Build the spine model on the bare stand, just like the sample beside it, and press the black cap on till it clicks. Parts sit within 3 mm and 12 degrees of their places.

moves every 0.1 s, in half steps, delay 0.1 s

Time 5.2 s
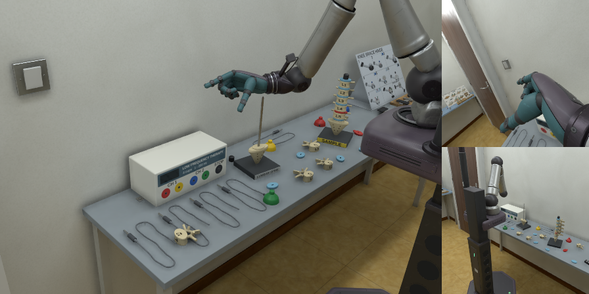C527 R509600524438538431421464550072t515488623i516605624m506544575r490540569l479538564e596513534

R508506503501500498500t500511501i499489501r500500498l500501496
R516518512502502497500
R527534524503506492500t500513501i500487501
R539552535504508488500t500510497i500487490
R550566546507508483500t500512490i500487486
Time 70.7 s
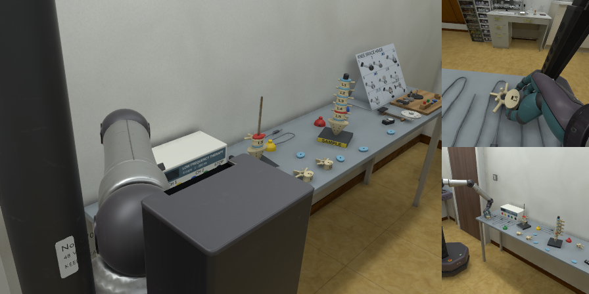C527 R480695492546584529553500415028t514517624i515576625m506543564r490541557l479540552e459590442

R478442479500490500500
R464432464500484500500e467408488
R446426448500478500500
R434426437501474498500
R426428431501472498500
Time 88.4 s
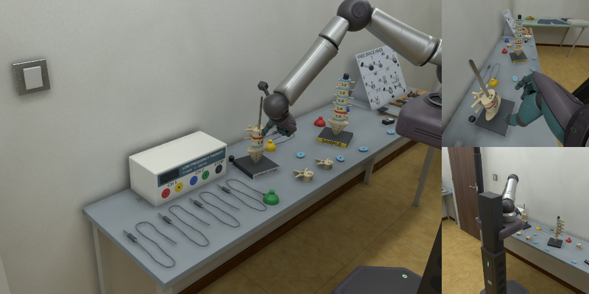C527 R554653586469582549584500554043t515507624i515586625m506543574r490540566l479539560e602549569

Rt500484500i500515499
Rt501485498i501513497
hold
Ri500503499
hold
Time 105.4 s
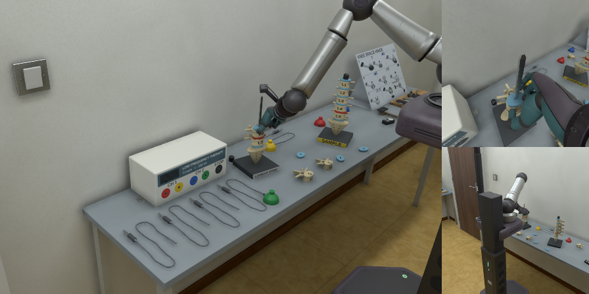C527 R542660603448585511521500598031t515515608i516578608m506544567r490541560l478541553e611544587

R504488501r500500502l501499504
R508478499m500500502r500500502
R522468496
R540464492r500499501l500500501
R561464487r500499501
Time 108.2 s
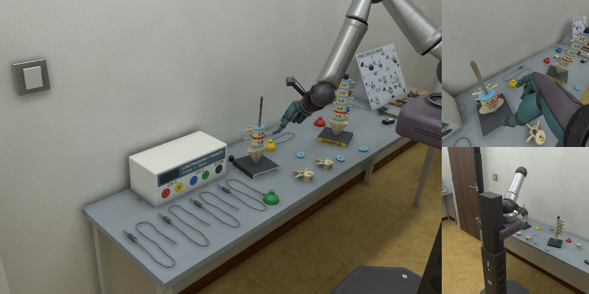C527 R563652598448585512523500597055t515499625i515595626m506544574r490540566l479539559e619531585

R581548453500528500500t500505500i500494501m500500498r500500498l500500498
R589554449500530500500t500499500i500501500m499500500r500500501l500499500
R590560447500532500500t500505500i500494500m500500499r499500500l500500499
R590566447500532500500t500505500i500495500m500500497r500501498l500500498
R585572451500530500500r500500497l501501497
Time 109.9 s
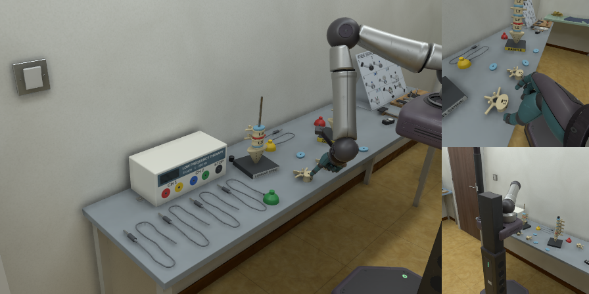C527 R597686579458585533562500578043t516507625i515586625m506543574r490540566l479539560e598565575

R485532514
R481538516
R481536516
R484532515
R486522512
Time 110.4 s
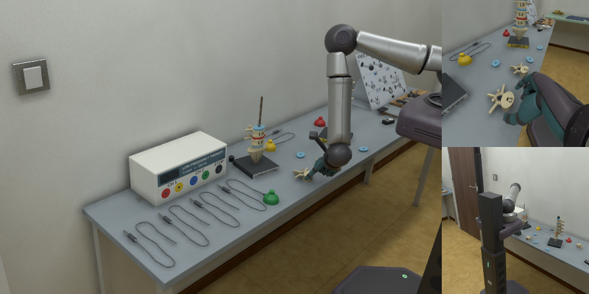C527 R593693582459585533562500578043t516507625i515586625m506543574r490540566l479539560e597571575

R491516509
R495508504
R499502502
hold
Rt500504500i500494500
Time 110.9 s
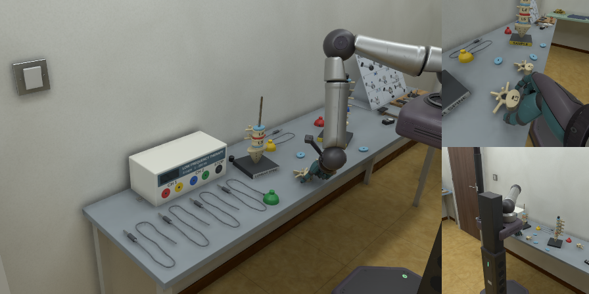C527 R591697584459585533562500578043t516507625i515586625m506543574r490540566l479539560e597574576

Rt500510500i500488500
Ri500488500
Rt500509500i500488500
Rt499509500i500495500
Rt499500499i500497499
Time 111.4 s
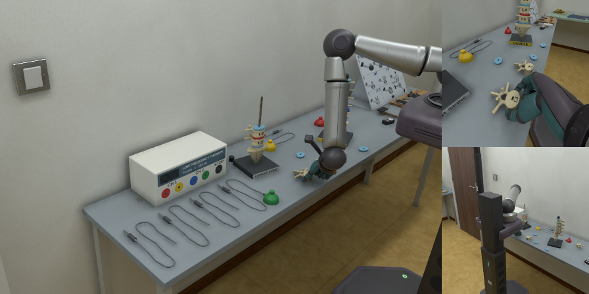C527 R591696584458585533562500578028t515516625i515575626m506543574r490540566l479539560e597574576

Rt500505499i501493499m500500498r500500498l500500498
Rt501509498i501487497m500500497r500500497
Rt501512498m500500497l501500497
Rt501514498i501487498m500500497r500500497
Rm500500497r500500497l501501497
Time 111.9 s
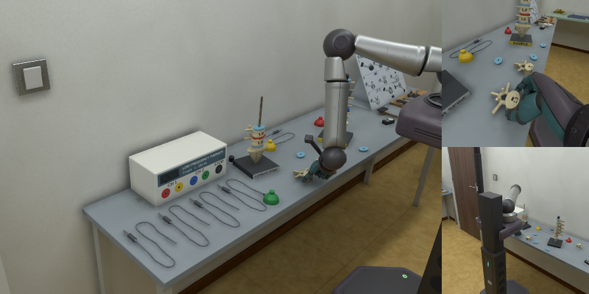C527 R591696584458585533562500578027t515516624i515573625m506543571r490540563l479539557e597574576

Rt501514498m500500497
Rm500500497r500500497l500500498
Rm500500497l500500498
Rm500500497r500501497l500500498
R502492501
R502482501m500500497r500501498l500501498
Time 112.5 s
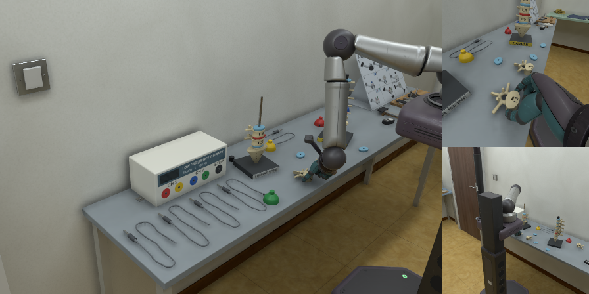C527 R591696584458585533562500578027t515516624i515573625m506544566r490541558l479540553e597574576

R500466500500502500500
R497452500i502487497m500501498r499501498
R487432501500504500500e515444516
R473414500502508501500
R451400499502514501500
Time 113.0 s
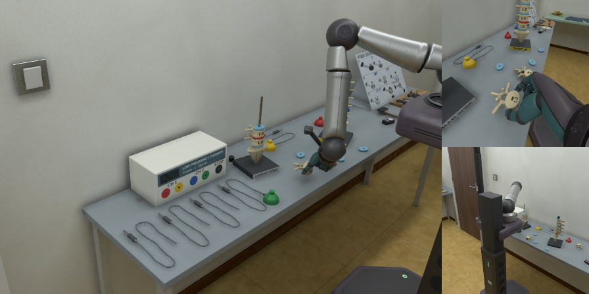C527 R589686584459585534564500577028t515516624i515573625m506544563r490542556l478541551e599566577

R436394500503520502500
R432390502502520504500
R437384501500518503500
R447378501500516503500
R453376500502514501500
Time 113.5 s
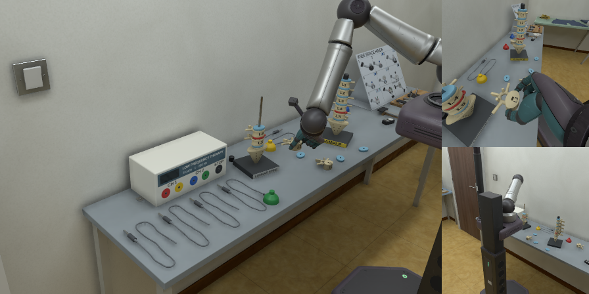C527 R575662584463584540574500568028t515516624i515573625m506544563r490542556l478541551e605549580

R459374502502512501500
R462374502502512501500
R462374505502510501500
R460376508503510502500
R459388515502510501500
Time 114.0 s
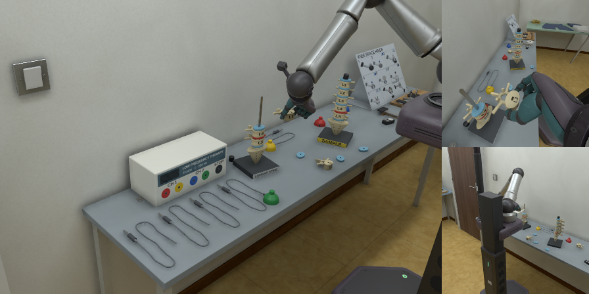C527 R566636585466583544579500561028t515516624i515573625m506544563r490542556l478541551e614534579

R460406521502508501500
R466438527
R472466529502502501500
R484488523
hold
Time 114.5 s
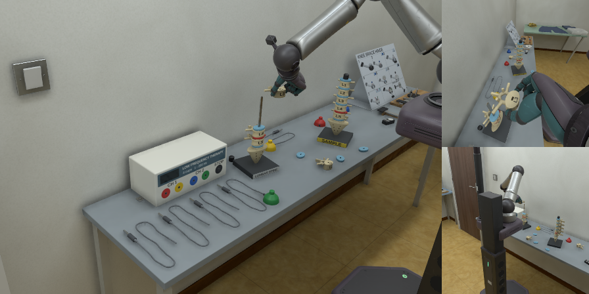C527 R557618589468583546582500557028t515516624i515573625m506544563r490542556l478541551e618528579

hold
hold
R491500513
R474502528
R459504542500498500500
R453508548500496500500
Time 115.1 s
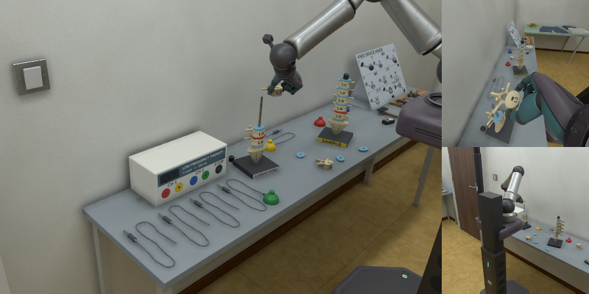C527 R555618592468582547582500557028t515516624i515573625m506544563r490542556l478541551e617530580

R457510545
R466510537502496501500
R481510523
R491510513
R498510503
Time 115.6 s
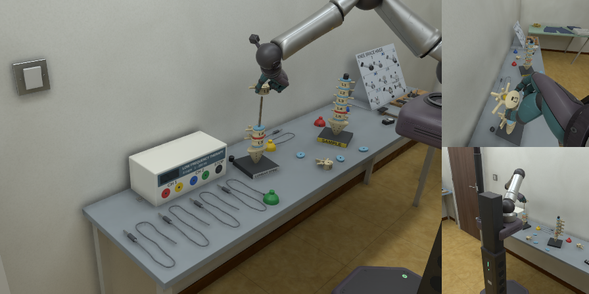C527 R545620602467582546581499559028t515516624i515573625m506544563r490542556l478541551e614536582

R500508500
R503508500
R503508500
R504510501
R503510500
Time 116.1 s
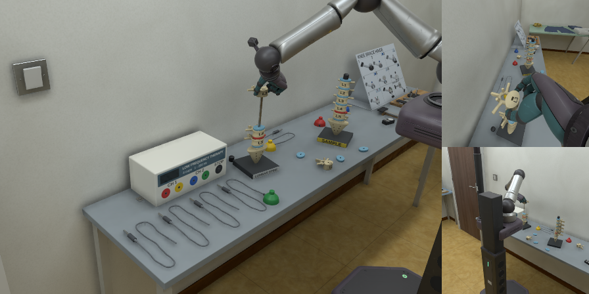C527 R544623603467582546581499559028t515516624i515573625m506544563r490542556l478541551e612537582

R503508500
hold
hold
hold
R504504501
R504514501
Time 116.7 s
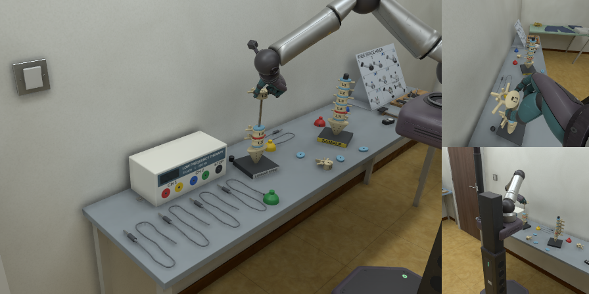C527 R544625603467582546581499559028t515516624i515573625m506544563r490542556l478541551e612538582

R504526501
R503536500
R503550500
R503562500
R503572500
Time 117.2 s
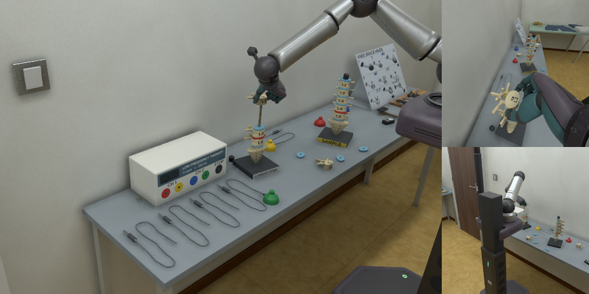C527 R544631603467582546581499559028t515516624i515572625m506544563r490542556l478541551e610542582

R503578500
R503572500
R504560501
R504544501
R503532500
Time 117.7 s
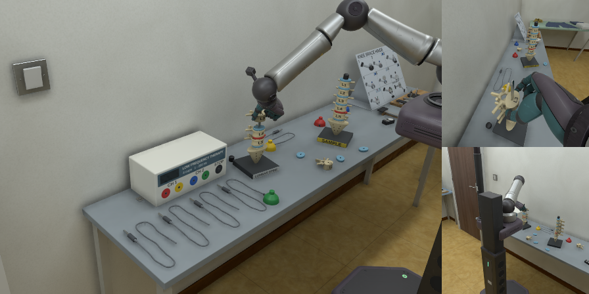C527 R544647603467582546581499559028t515516624i515572625m506544563r490542556l478541551e605552582

R503520500
R503510500
R503504500
hold
hold
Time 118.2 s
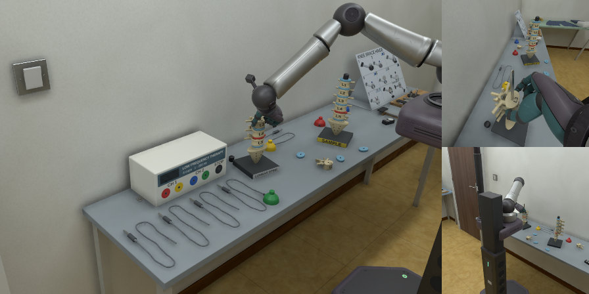C527 R544653603467582546581499559028t515516624i515572625m506544563r490542556l478541551e603555582

hold
Rt501507499i501494499
Rt499500500i500499500
Rt500498500i500502500
Rt500496500i500504500
Rt500491500i500511500m500499503r500499502l500499502
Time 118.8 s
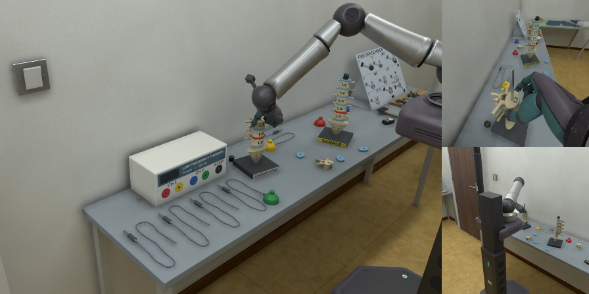C527 R544653603467582546581499559031t515514624i515574625m506544563r490542556l478541551e603555582

Ri500511500m500500506r501497503l501498503
Rt500497500i500507500m500500506r500499506l500499505
Rm500500506
R505498496m500500505r500499503l500500502
R511496491m500500505r500500502l501500502
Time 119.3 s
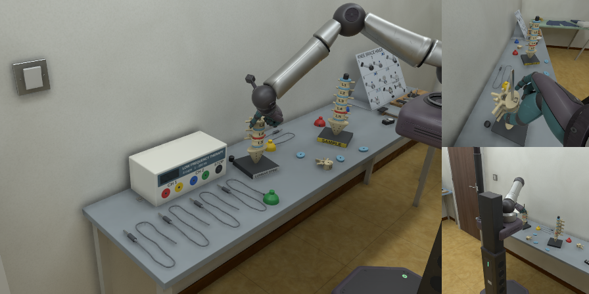C527 R544653603467582546581499559042t515508624i515585625m506544570r490540562l478540556e603555582

R518490479m500500503r500500502
R526484467r500500502
R535476456r500500502l500500502
R542468446r500500502
R544464446
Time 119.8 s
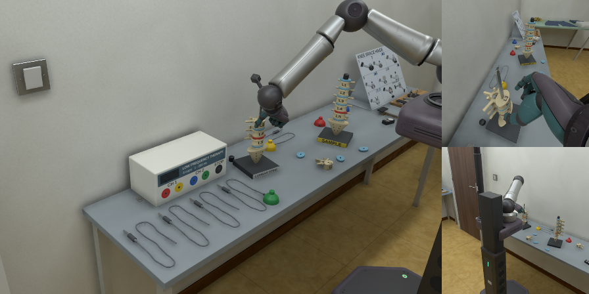C527 R549650596467582546581500559041t515508624i515585625m506544574r490540565l479539558e604552581

R539464449
R529472464
R517484480
hold
hold
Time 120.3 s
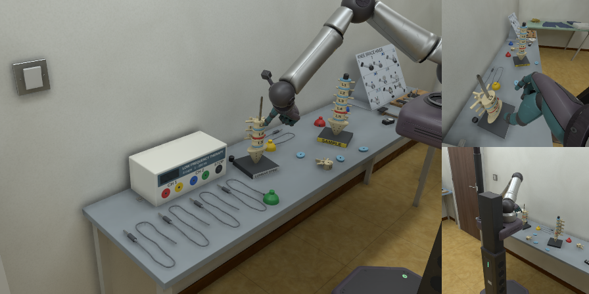C527 R555644587467582546581500559041t515508624i515585625m506544574r490540566l478539559e607545578

hold
Ri500501500
Rt500495501i500506501
Rt500488500i500514500
Rt500483499i500517499
Rt500484498i500514498
hold
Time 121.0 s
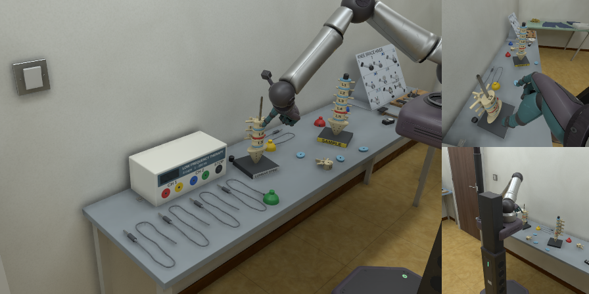C527 R555644587467582546581499559058t515498625i515598626m506544574r490540566l478539559e607545578

Rt500496499
hold
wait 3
R515498513500496500500t500513501i500492501
R532500528498490499500t500516500i500488501
R554500549498484499500t500515498i500489500
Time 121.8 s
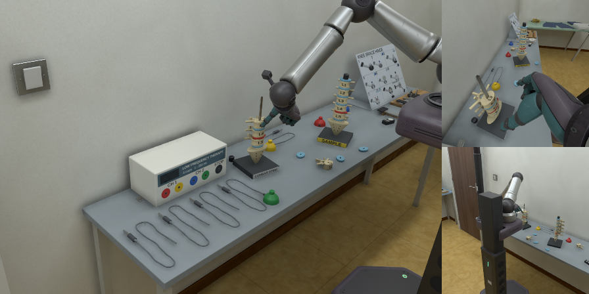C527 R556644589466582546580499560062t515494624i515598626m506544574r490540566l478539559e607544579

R569500565497480500500t500511493
R584500578500474500500t500512485i500492489
R593500587500472500500t501510485i501488482
R599502589498470499500t500504492
R601504588498470499500t500502496i500498493
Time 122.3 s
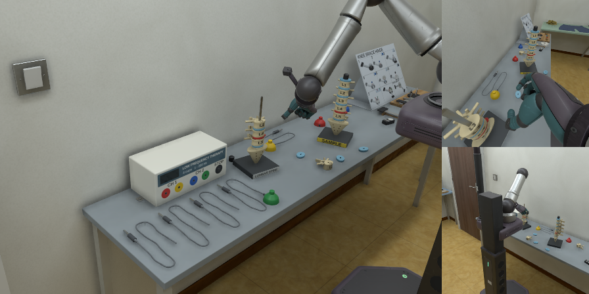C527 R572645604459583538568500574032t516515609i516579613m506544574r490540566l478539559e618534588

R604510585498470499500t499501499i499501501
R606514582500470497500t500505498i500497501m500500499r500500499l501500499e567470544
R610518577500470497500t500500501i501498499m500499500r500501500l501500500e565480547
R611524571500470497500t500502501i501495498m500500498r500501499l500500499e562490550
R613528565498472499500t500498500i500501498m500500501r500500501l500500501e560502556
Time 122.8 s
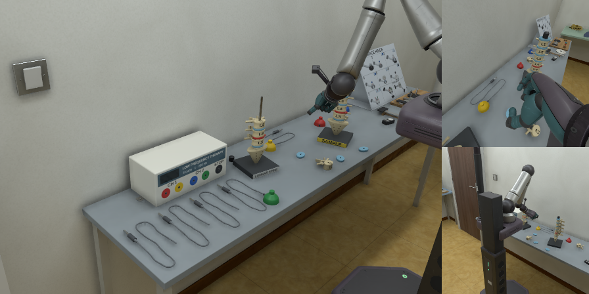C527 R593648621453584528550500586027t516518607i516577609m506544574r490540565l479539559e634525598

R612534560498472499500e562514567
R614540553498472499500
R616544547501472498500
R615548542500474500500
R615550536500474500500
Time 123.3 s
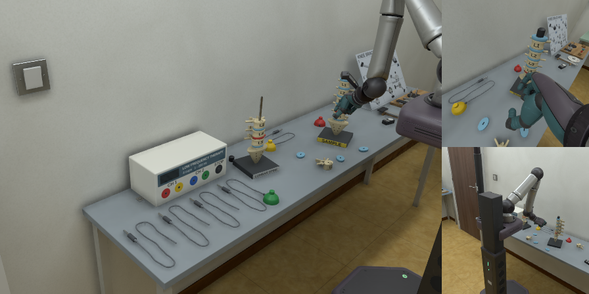C527 R621657636449585515528500596030t516516607i516578607m506544574r490540566l479539560e648528613

R614554531500476500500
R612556530501476498500
R610560528501476498500
R610562528500476500500
R607568526498476499500
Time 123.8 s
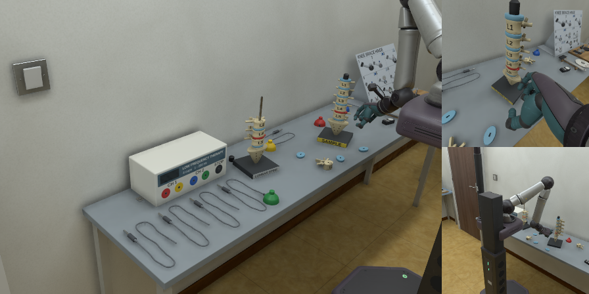C527 R644669642448585506512500599030t516516607i516578607m506544574r490540566l479539560e669541630

R601574524498476499500
R580580519501480498500
R558580515501486498500
R531568508501492498500
R512552504500496500500
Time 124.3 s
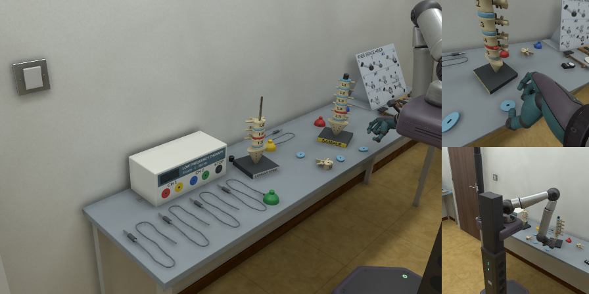C527 R665687648448586497495500600030t516516607i516578607m506544574r490540566l479539560e686558638

R500530500500498500500
hold
hold
hold
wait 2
R500498497
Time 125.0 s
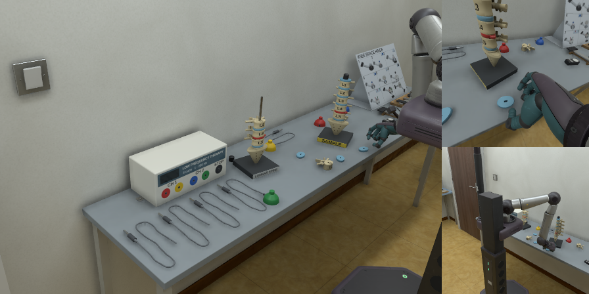C527 R666693648448586496493500600030t516516607i516578607m506544574r490540566l479539560e688565639

R498498496
hold
hold
hold
R492506497
R485514497
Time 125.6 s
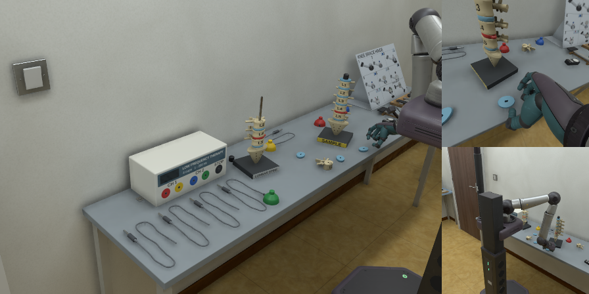C527 R666693648448586496493500600030t516516607i516578607m506544574r490540566l479539560e688565639

R476524495
R475530494
R476532495
R481530496
R488524499
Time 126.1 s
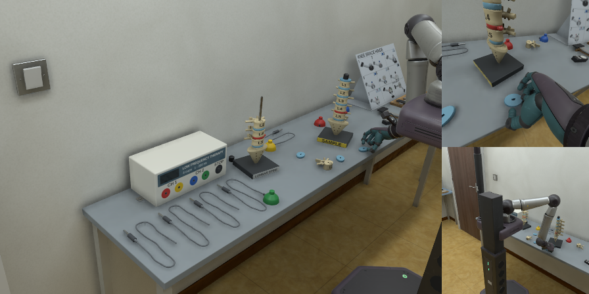C527 R660699647448586496493500600030t516516607i516578607m506544574r490540566l479539560e685571641

R494516498
hold
R500502497
Rt501506499i501494500
R500502497t501513499i501488500
Ri501488500
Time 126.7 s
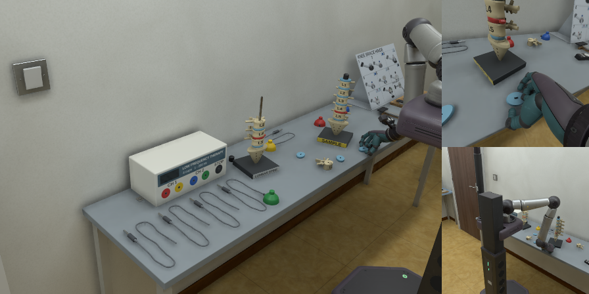C527 R659702647448586496493500600028t516517607i516577607m506544574r490540566l479539560e684574641

Rt501509500i501495500
Rt499496499i500499499r500500499
Rt499498499i500497498m500500497r500500497l500500497
hold
Rt499501499m500500497r500500497
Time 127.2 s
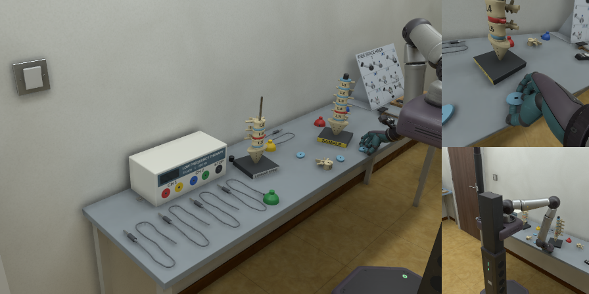C527 R659702647448586496493500600019t517523607i517571608m506544574r490540566l479539560e684575641

R501500498t500503500i501497500m500500497r500500497l501501498
Rm500500497r500500497l501501498
Rm500500497r500500497l501501498
Ri500496499m500500497r500501498l500500498
Rt499503499m500500497r500501498l500500498
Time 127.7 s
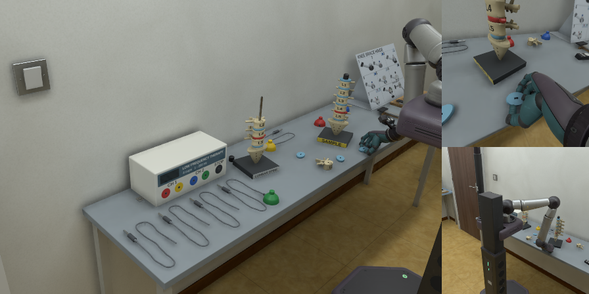C527 R659702647448586496493500600019t518522606i518569608m506544569r490540561l479540555e684575641

hold
R500498500
R500492500m500501499r499501499
R500484500
R495470496t499501499
